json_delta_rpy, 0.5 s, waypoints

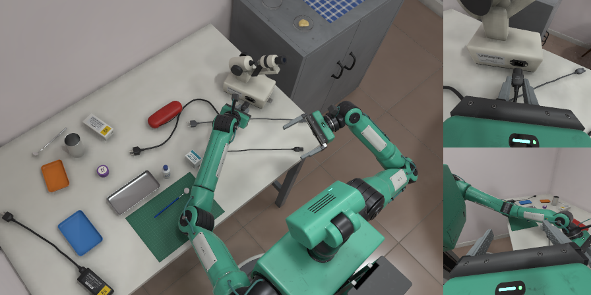R 363 -267 264, 28 93 -22, 96 -25 14, 110. L 657 -332 54, 26 -77 -58, -95 -31 -1, 25. Base. Camera 21 494 1651, 31 -35 -88, -68 -73 5

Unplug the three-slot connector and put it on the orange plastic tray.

{"right": {"position": {"x": -0.1, "y": 0.1, "z": 0.1}, "rotation": {"roll": -0.1, "pitch": -0.1, "yaw": 0.0}}, "left": {"position": {"x": 54.3, "y": 41.1, "z": 156.0}, "rotation": {"roll": -0.3, "pitch": -0.2, "yaw": 1.5}, "grip": 0.00}, "base": {"forward": 0.1, "left": -0.1, "turn_left": 0.0}}
